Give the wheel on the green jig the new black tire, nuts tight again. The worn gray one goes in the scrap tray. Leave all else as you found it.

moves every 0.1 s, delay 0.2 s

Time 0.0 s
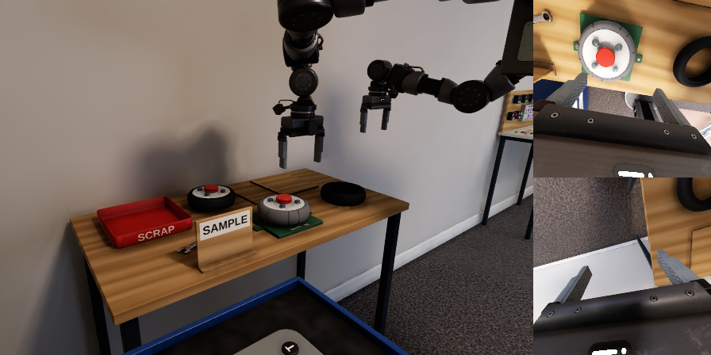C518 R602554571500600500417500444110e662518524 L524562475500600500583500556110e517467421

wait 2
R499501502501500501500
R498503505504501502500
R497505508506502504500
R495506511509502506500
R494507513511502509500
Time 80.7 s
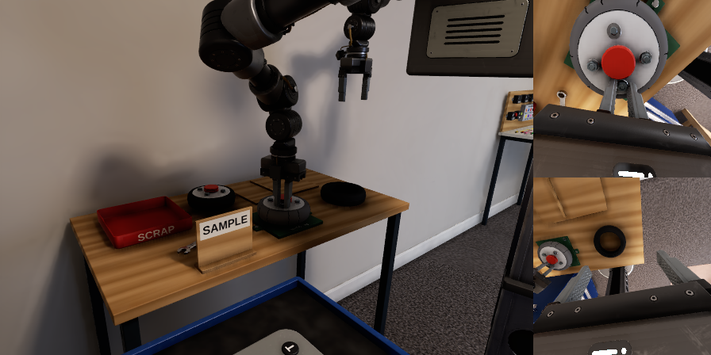C518 R572523536500600500576500564110e622430560 L512588463500600500583500444016e482485421

L501500499500439500500
L501500500500438500500
L501500500500446500510e502513493
L501500500500484500506
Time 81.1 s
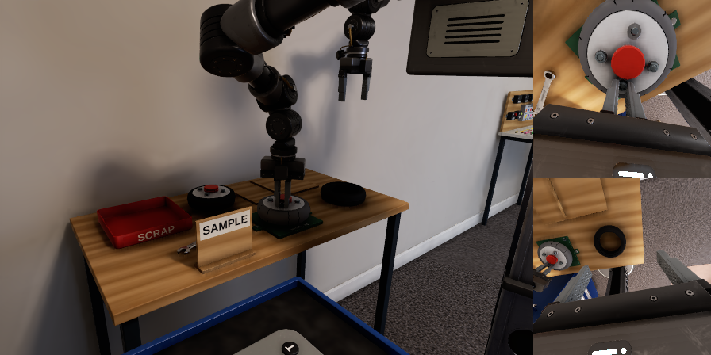C518 R572523536500600500576500564110e622430560 L512588462500600500600500492013e482489419

L500500500500527500500
L499500500500554500500e498485508
L499500500500561500500
L499499500500562500500
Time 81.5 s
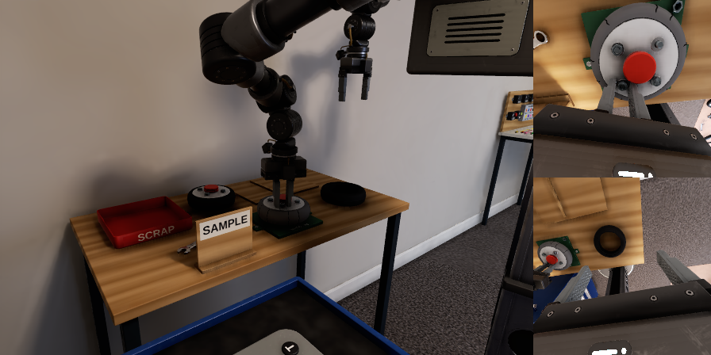C518 R572523536500600500576500564110e622429560 L512588462500600500598500520018e482491417

L499499500500555500491
L500500500500517500500e500494503
L500500500500474500500
L501500499500445500500
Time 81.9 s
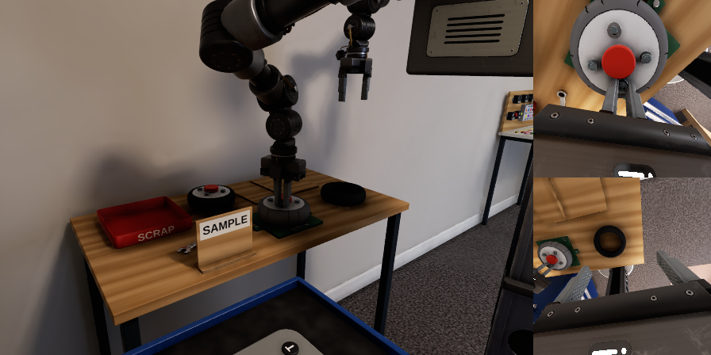C518 R572523536500600500576500564110e622430560 L512587463500600500583500444013e482485421

L501500499500439500500e500516490
L501500500500439500500
L501500500500446500506
L500500500500483500500
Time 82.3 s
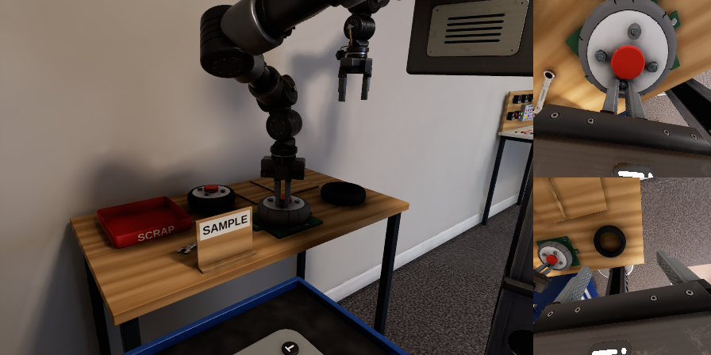C518 R572523536500600500576500564110e622430560 L512587463500600500598500482013e482489418

L500500500500526500500e499492504
L499500500500555500500
L499500500500562500500
L499500500500561500500e499482510
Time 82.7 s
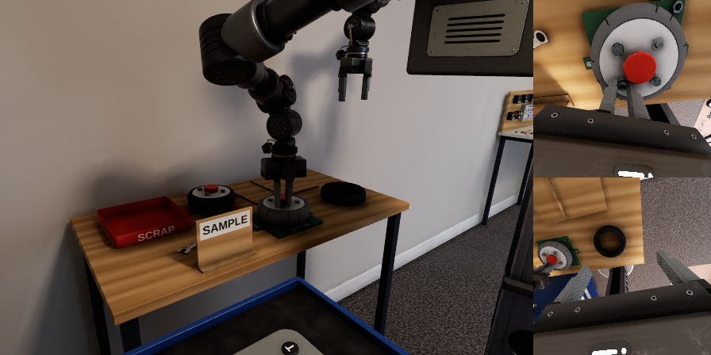C518 R572523536500600500576500564110e622430560 L512587463500600500598500520019e482491417

L499499500500554500491
L500499500500516500500
L501499500500473500500
L501500499500445500500
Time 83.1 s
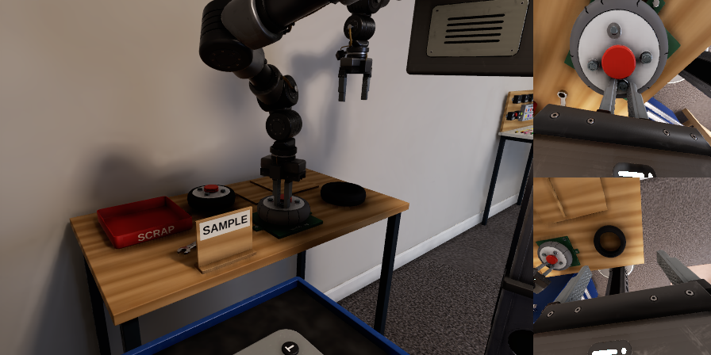C518 R572523536500600500576500564110e622430560 L511588463500600500582500443019e482484421

L501500499500438500500e500515490
L501500500500438500500
L501500500500442500500
L501500500500461500500
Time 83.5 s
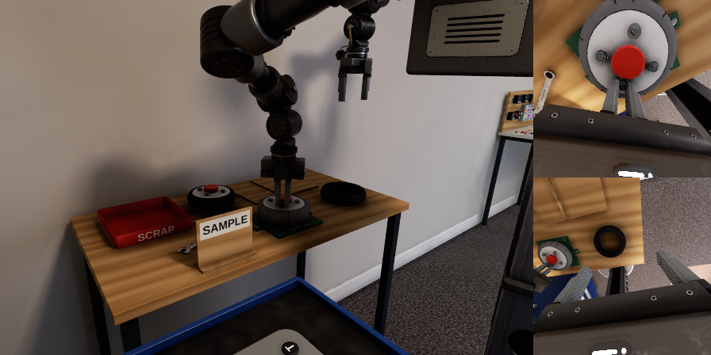C518 R572523536500600500576500564110e622430560 L512587462500600500600500492013e482489419

hold
hold
hold
L500500500500523500510e498492504
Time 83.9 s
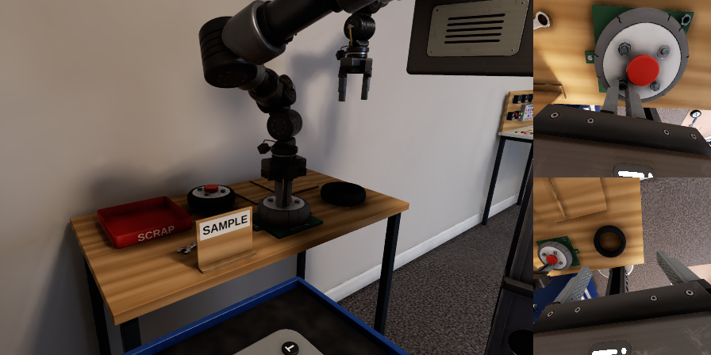C518 R572523536500600500576500564110e622430560 L512587462500600500589500545013e483493416

L499500500500546500506
L499500500500560500500
L499500500500561500500e498483508
L499499500500562500500
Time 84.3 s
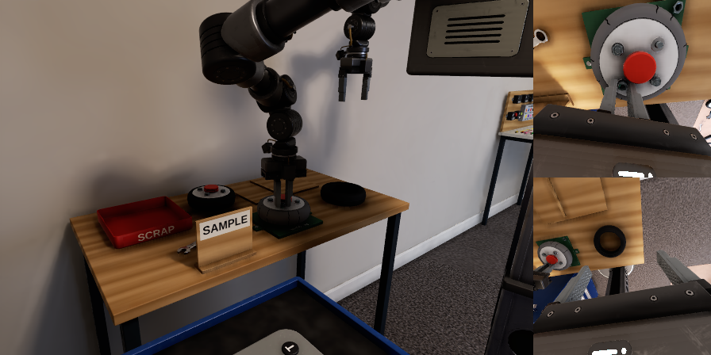C518 R572523536500600500576500564110e622430560 L512587462500600500598500519023e482491418

L499499500500554500491
L500500500500516499500
L500500500500473500500e499506495
L501500499500445500500
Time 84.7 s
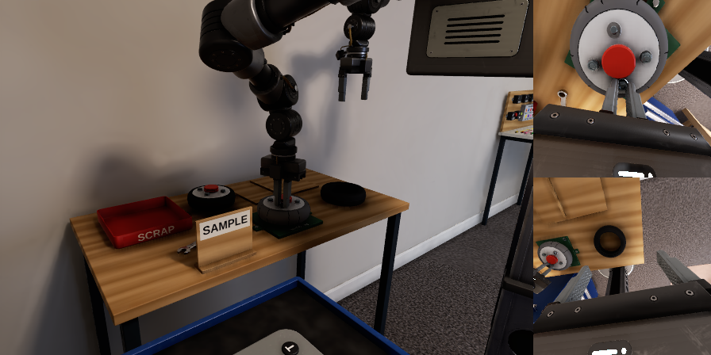C518 R572523536500600500576500564110e622430560 L512587463500600500583500444013e482485421

L501500499500439500500
L501500500500438500500e501515491
L501500500500445500510
L500500500500484500506
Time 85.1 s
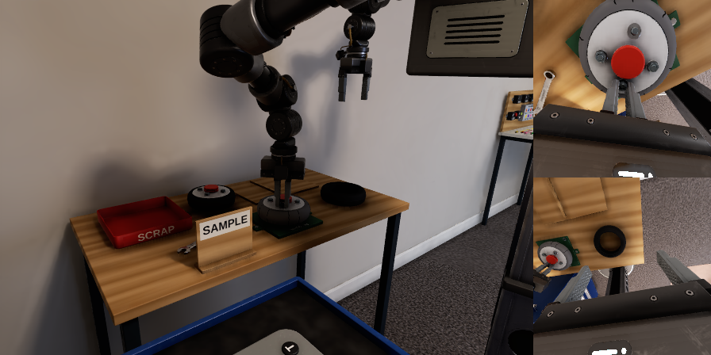C518 R572523536500600500576500564110e622430560 L512587462500600500600500492013e482489418

L500500500500527500500
L499500500500555500500e499484509
L499500500500561500500
L498499500500562500500
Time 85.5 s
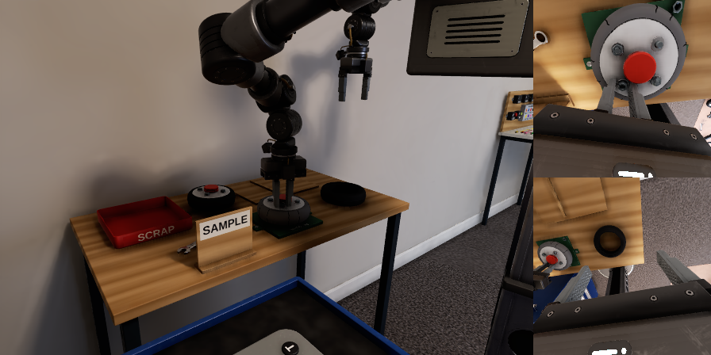C518 R572523536500600500576500564110e622430560 L512587462500600500598500519023e482491417

L499499500500554500491
L500499500500516500500
L500500500500473500500e500505497
L501500500500445500500
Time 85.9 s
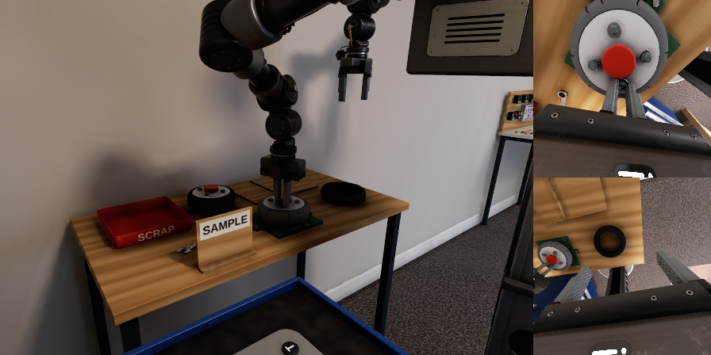C518 R572524536500600500576500564110e622430560 L511587463500600500583500444013e482485421

L501500500500439500500
L502500500500439500500
L501500500500446500510e501512493
L501500500500483500506
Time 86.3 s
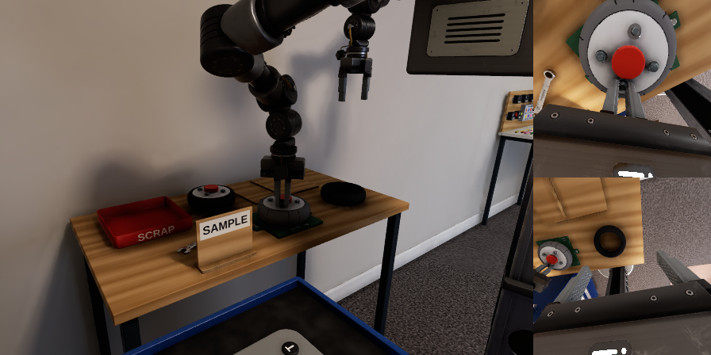C518 R572523536500600500576500564110e622429560 L512587463500600500600500492013e482489419

L500500500500527500500
L499500500500555500500
L499499500501562500500e498483509
L499499500500562500500
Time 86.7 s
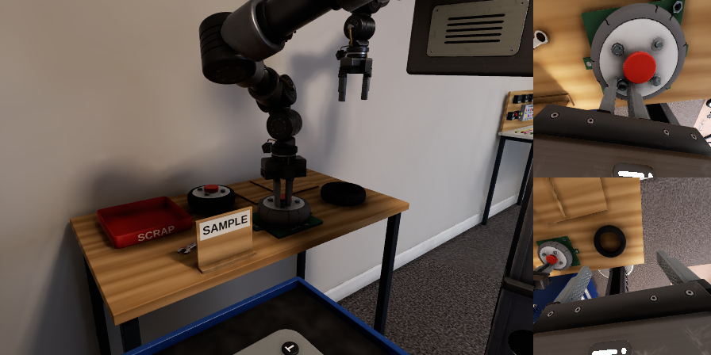C518 R572523536500600500576500564110e622430560 L512587462500600500598500520019e482491418

L499499500500554500491
L500500500500516500500
L500500499500473500500
L501500499500445500500e500513492
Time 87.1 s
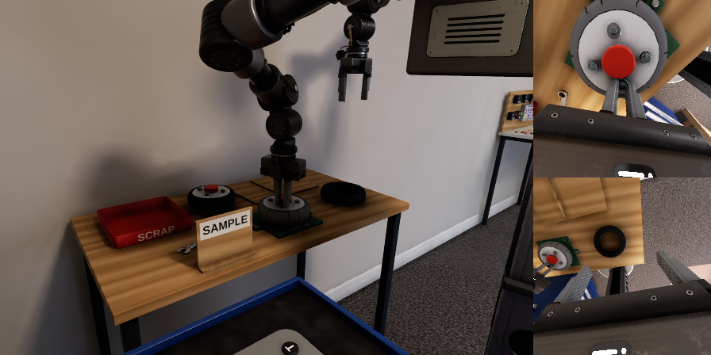C518 R572523536500600500576500564110e622430560 L512587463500600500583500444013e482485421

L501500499500439500500
L501500500500439500500
L501500500500446500510
L500500500500484500506e500503498
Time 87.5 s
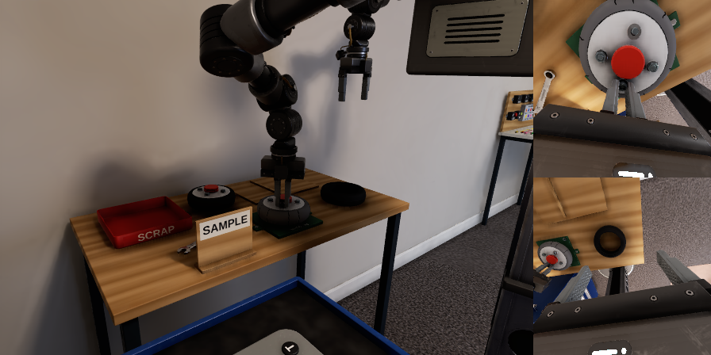C518 R572523536500600500576500564110e622430560 L512587463500600500600500492013e482489419

L500500499500527500500
L499499500500555500500
L500500500500562500500e499483510
L499500501500562500500
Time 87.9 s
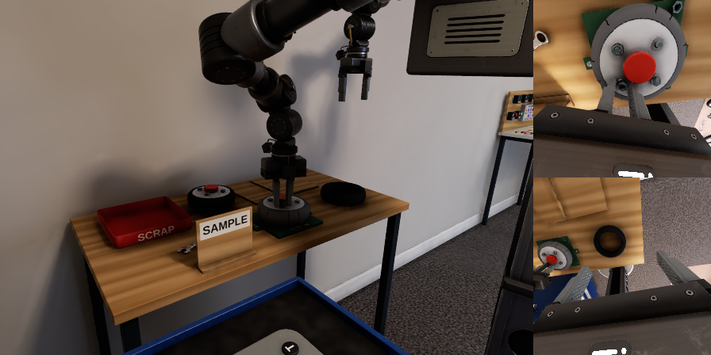C518 R572523536500600500576500564110e622430560 L512587462500600500598500520023e482491417

L499500500500554500491
L499499499500516500500
L500499499500474500500
L501499499500445500500e500513492
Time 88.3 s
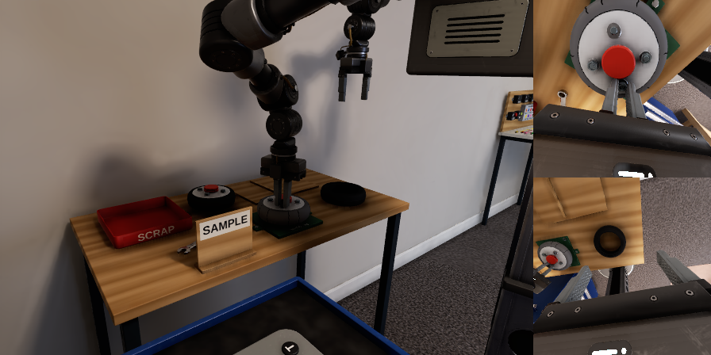C518 R572523536500600500576500564110e622430560 L512587463500600500583500444013e482485421

L501499500500439500500
L501499500500438500500
L502499500500442500500e501514491
L501500500500462500500
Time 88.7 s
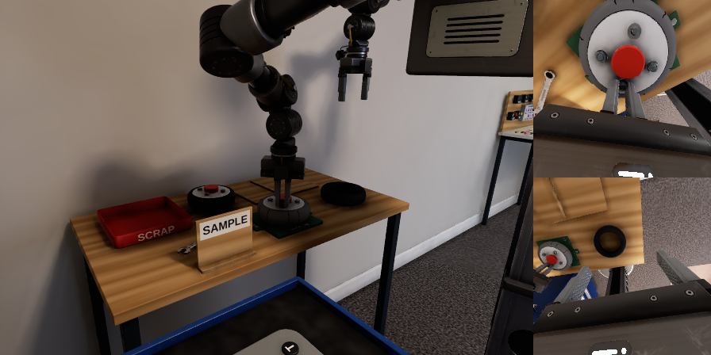C518 R572523536500600500576500564110e622430560 L512587463500600500600500492013e482489419

L501500500500483500500
hold
hold
L500500500500523500506
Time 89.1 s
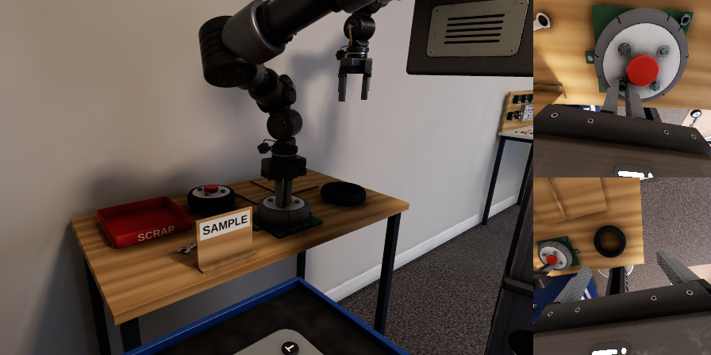C518 R572523536500600500576500564110e622430560 L512587463500600500589500545013e483493416

L499499500500546500500
L499499500500561499500e497483508
L499499499500561499500
L498500500500562500500
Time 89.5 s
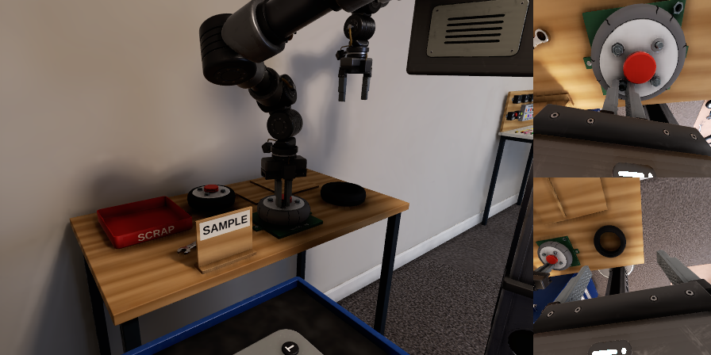C518 R572523536500600500576500564110e622430560 L512587463500600500598500519015e482491417

L499500500500554500491e500485509
L500500500500516500500
L501499500500473500500
L502500499500446500500
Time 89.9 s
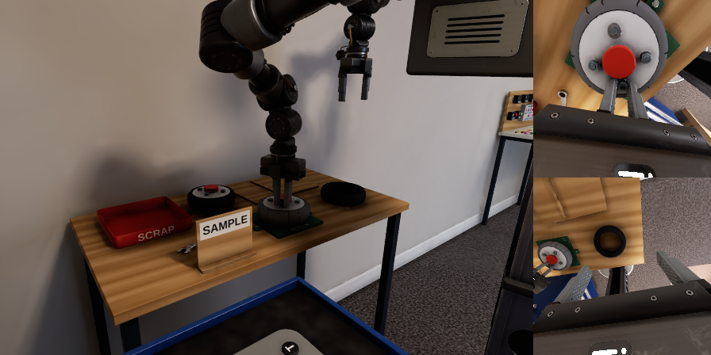C518 R572523536500600500576500564110e622430560 L511587463500600500587500450019e482485421

L501500499500438500500e500515490
L501500499500439500500
L501500500500446500510
L500500500500484500506
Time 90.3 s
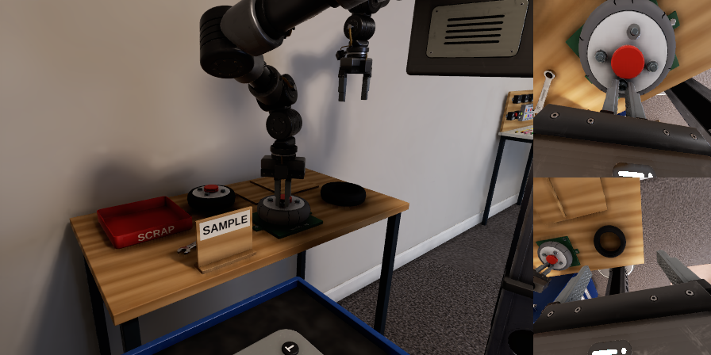C518 R572523536500600500576500564110e622430560 L512587463500600500598500482013e482489418

L499500500500527500500e499492504
L499500500500554500500
L499500500500561500500
L499500500500561500500e499482510
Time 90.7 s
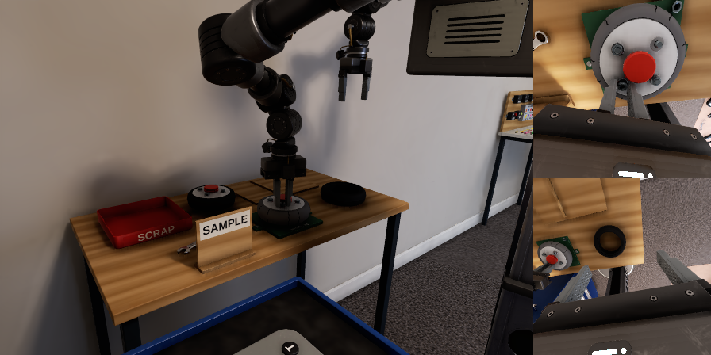C518 R572523536500600500576500564110e622430560 L512587463500600500598500519019e482491417

L499499500500555500491
L500499500500517500500
L501499499500473500500
L501499499500445500500
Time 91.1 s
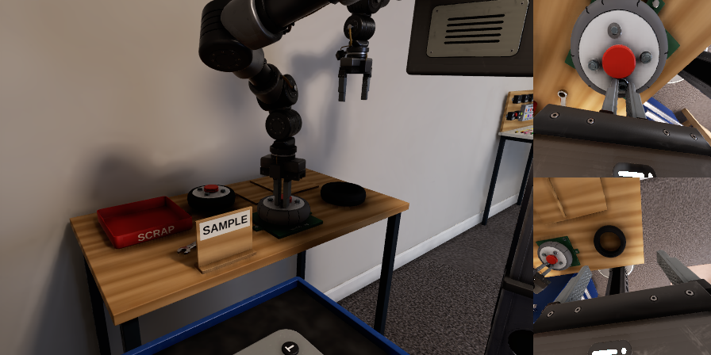C518 R572523536500600500576500564110e622430560 L511587463500600500583500444013e482485421

L501499499500439500500e500514491
L501499500500438500500
L501500500500445500510
L501500500500485500506
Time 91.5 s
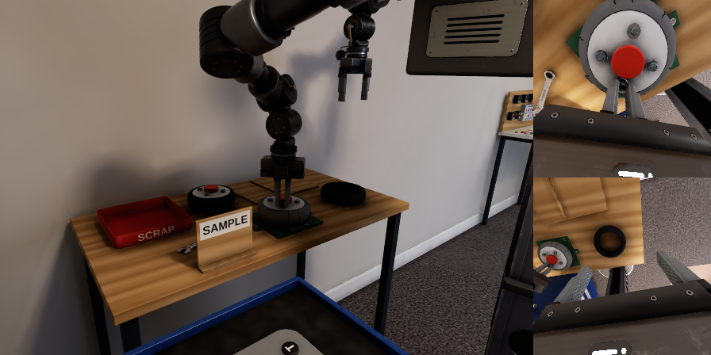C518 R572523536500600500576500564110e622430560 L512587463500600500598500481013e482489418

L500499500500528500500e499491504
L499499500500555500500
L498500500500561500500
L499500500500561500500e499484509
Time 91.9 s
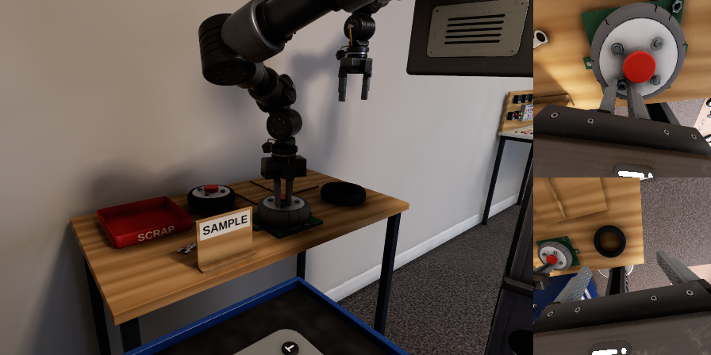C518 R572523536500600500576500564110e622430560 L512587462500600500596500528018e482491417

L499500500500555500491
L500499500500516500500
L500500499500473500500e499506496
L501500499500445500500
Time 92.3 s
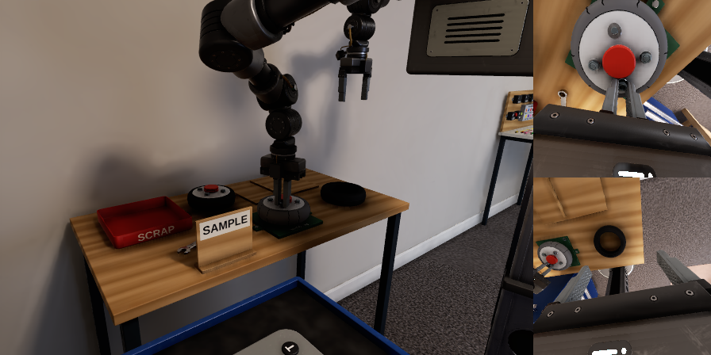C518 R572524536500600500576500564110e622430560 L511587463500600500583500444013e482485421

L501500500500440500500
L502500500500438500500
L501500500500446500506e502512493
L500500500500483500500
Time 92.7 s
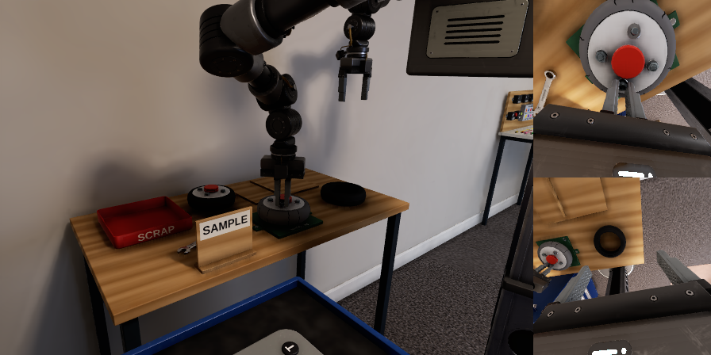C518 R572523536500600500576500564110e622430560 L512587463500600500600500492013e482489418

L499500500500526500500
L499500500500554500500
L499500500500562500500e498484509
L499499500501563500500
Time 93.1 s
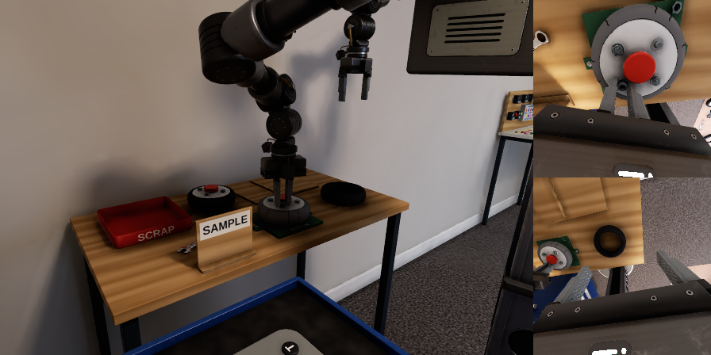C518 R572523536500600500576500564110e622429560 L512587463500600500598500520019e482491417

L500499500500555500489
L500499499500516500500
L500499500500473500500e500505497
L501499499500445500500
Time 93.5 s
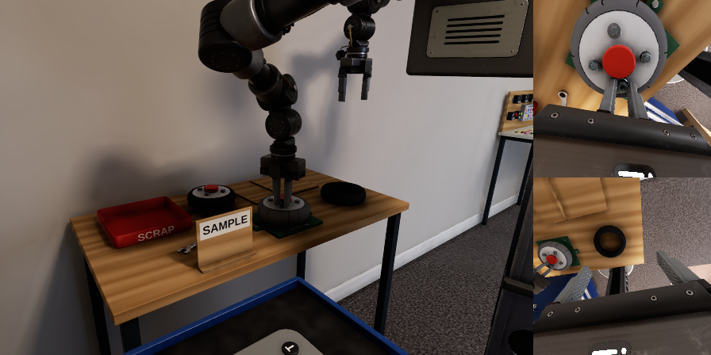C518 R572523536500600500576500564110e622430560 L511587463500600500582500443016e482485420

L501498500500439500500
L502499500500439500500e501514492
L501499500500442500504
L501499500500461500500
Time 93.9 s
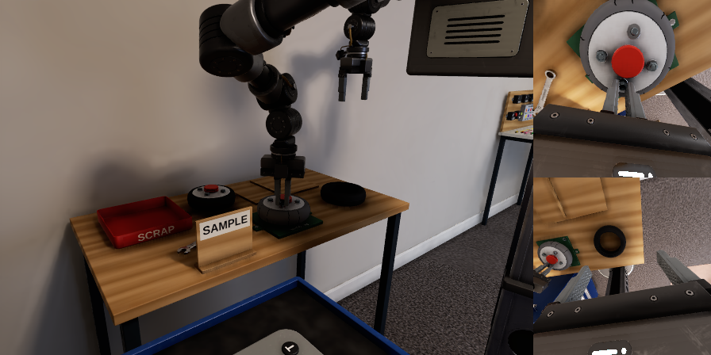C518 R572523536500600500576500564110e622430560 L512586462500600500600500492012e482489418

hold
hold
L500500500500500500500
hold
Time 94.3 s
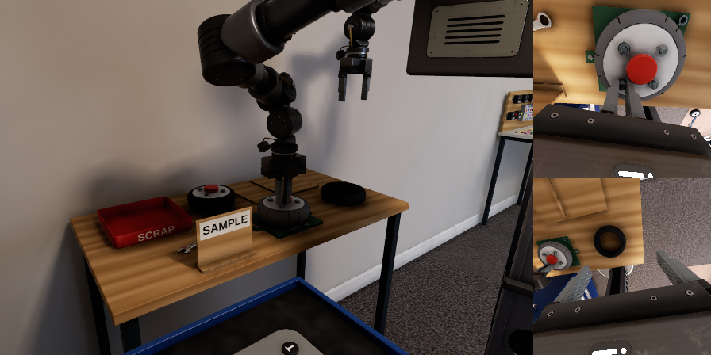C518 R572523536500600500576500564110e622430560 L512586463500600500590500545012e482492416

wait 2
L499494498500502500500
L499488496500504500500
L498489491500510500500
L499496487500515500500
L498501484500519500500
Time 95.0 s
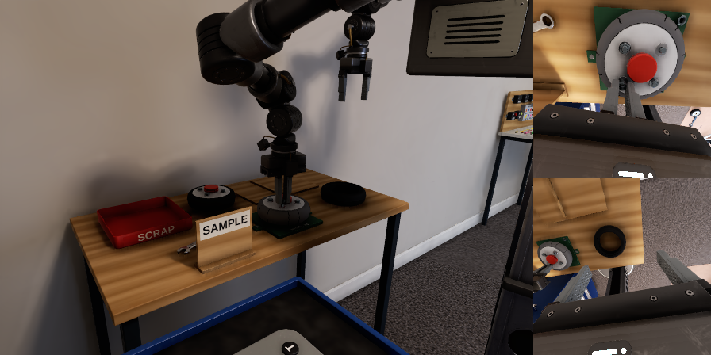C518 R572523536500600500576500564110e622430560 L512585462500600500590500544012e481491416

L497502484500520500500
L497502484500520500500
L497502484500520500500e493494491
L497502483500520500500
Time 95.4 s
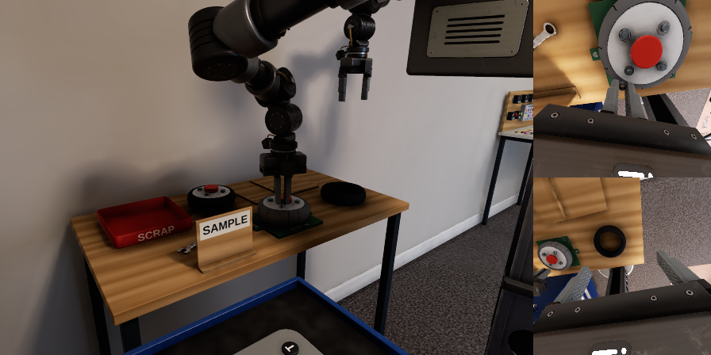C518 R572523536500600500576500564110e622430560 L511583457500600500597500525012e478490412

L497504484500519500500
L498517486500515500500
L499531491500511500500
L500538495
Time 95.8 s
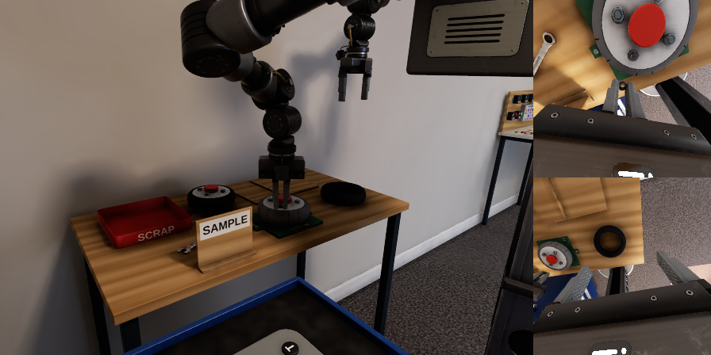C518 R572523536500600500576500564110e622430560 L510584450500600500600500495012e476488408

L500534499
L500524500
L500514500
L500506500
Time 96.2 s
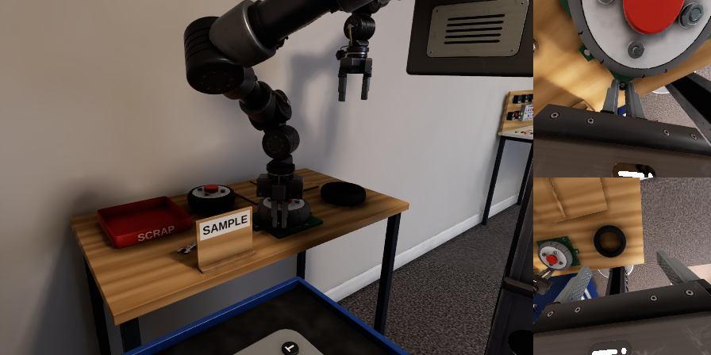C518 R572523536500600500576500564110e622430560 L510597448500600500599500485012e478496406

hold
hold
hold
L500500500500500500510
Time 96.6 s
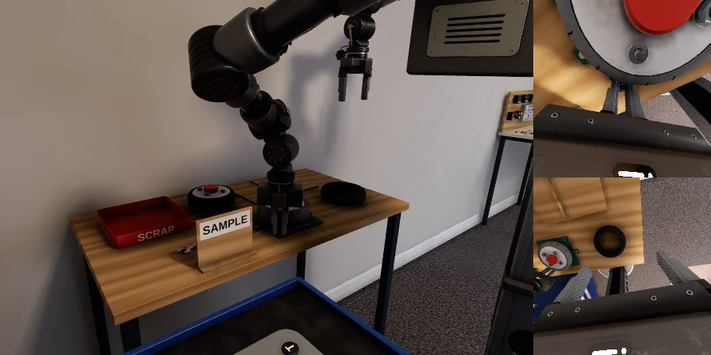C518 R572523536500600500576500564110e622430560 L510601448500600500599500486012e479498406

L500500500500500500509
hold
hold
hold
hold
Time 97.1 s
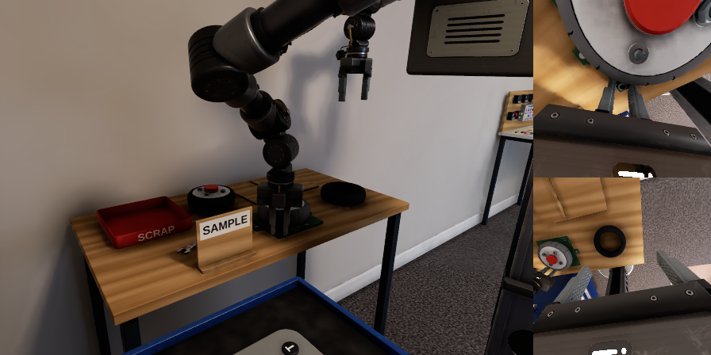C518 R572523536500600500576500564110e622430560 L510601448500600500599500486021e479498406

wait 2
L500489500
L500475500e492483502
L500458501e487472502
L500453500500503500500e487467504
L499460506500513500500e491471507
L497475511499526500500
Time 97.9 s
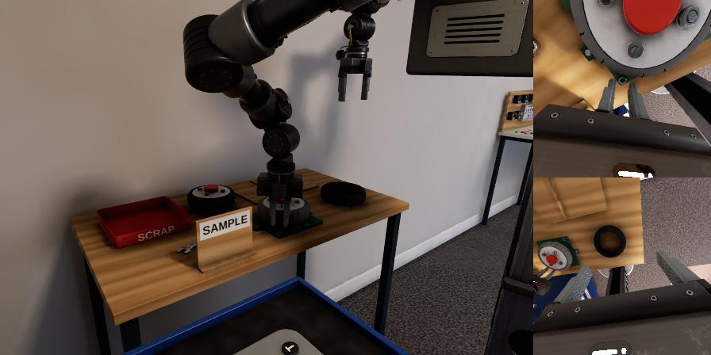C518 R572523536500600500576500564110e622430560 L509592448500600500599500486021e477493406

L496490517499535500500
L495497519499540500500
L495501519500541500500
L495501519500541500500
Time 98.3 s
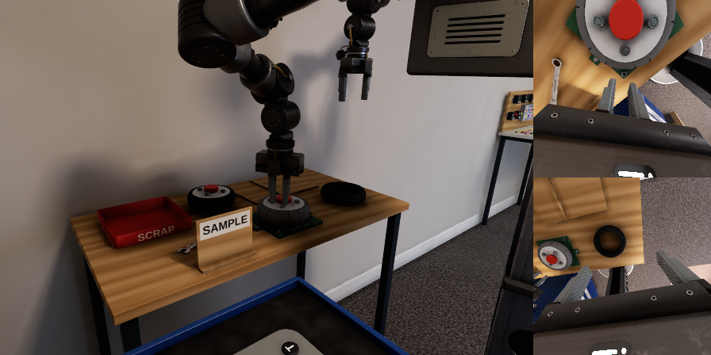C518 R572523536500600500576500564110e622430560 L509581452500600500591500458021e475483410

L495501519500541500500e507488518
L496501519500541500500e508487519
L495501519501541500500e508488518
L496501519500541500500
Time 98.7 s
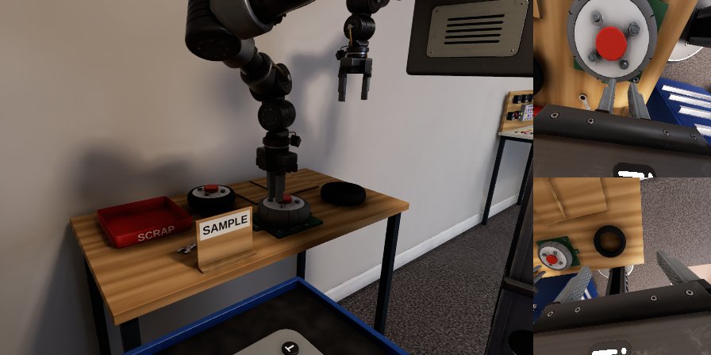C518 R572523536500600500576500564110e622430560 L507581459500600500556500417021e477480417

L495501519500541500500
L495501518500540500500
L496501517501539500500
L497500517501537500500
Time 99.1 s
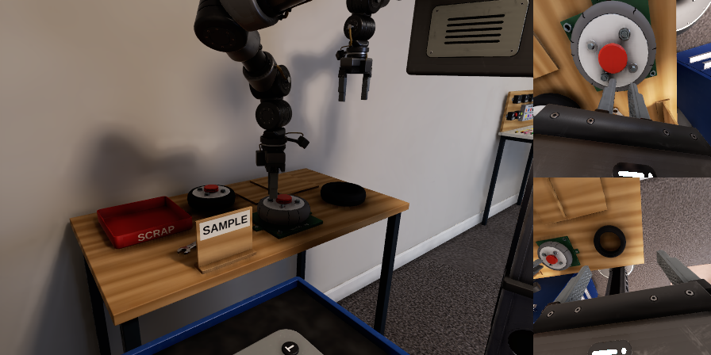C518 R572523536500600500576500564110e622430560 L505582466500600500511500401021e481476424

L497500513500529500500e507499508
L497500509500520500500e505502506
L499501504500510500500e502502501
hold
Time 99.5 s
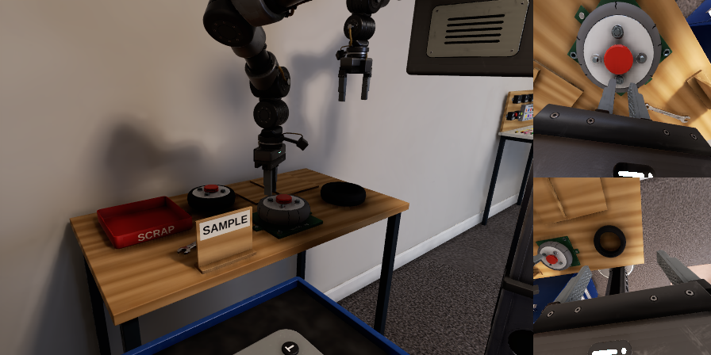C518 R572523536500600500576500564110e622430560 L504582473500600500457500410021e485473429

hold
hold
L500506499
L500512499
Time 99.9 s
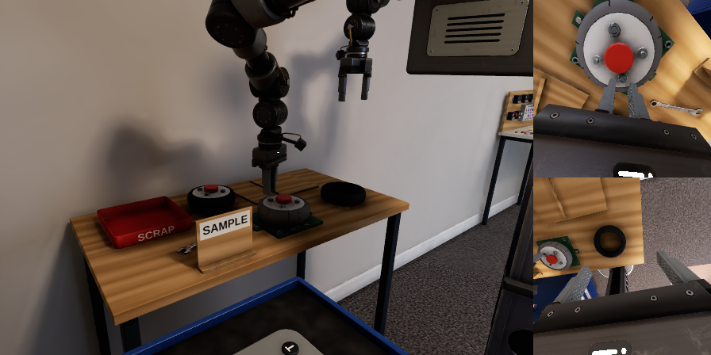C518 R572523536500600500576500564110e622429560 L503582474500600500449500414021e485474430

L500515499
L500512500
L500508500
hold
